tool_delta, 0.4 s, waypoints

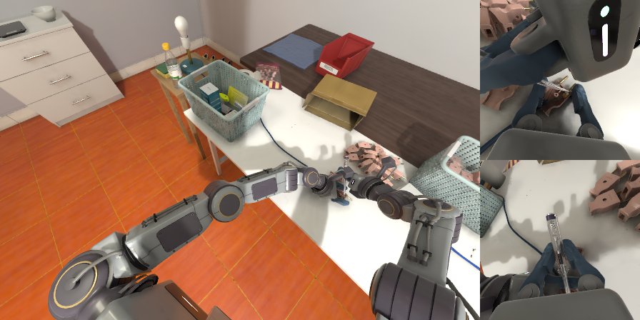R 364 505 245, -17 58 80, 97 24 3, 5. L 358 543 173, 86 47 -18, -21 0 -98, 38. Base. Camera 559, 0 87 50, 100 0 0

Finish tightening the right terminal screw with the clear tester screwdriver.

R497499501500500500495 L499500501501500500491 B500500500
